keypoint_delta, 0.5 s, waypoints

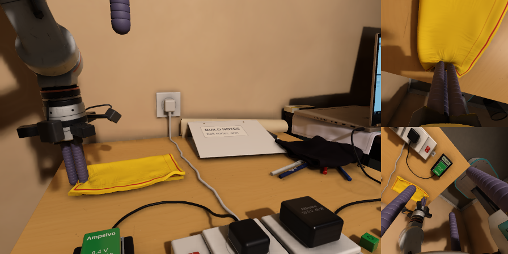R -108 -39 167, 0 100 0, 31 0 -95, 116. L -225 227 405, 7 100 3, 79 -4 -62, 9. Camera 242, 0 27 96, 100 -2 0

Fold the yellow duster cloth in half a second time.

R500500501 L530474512465503492472499487
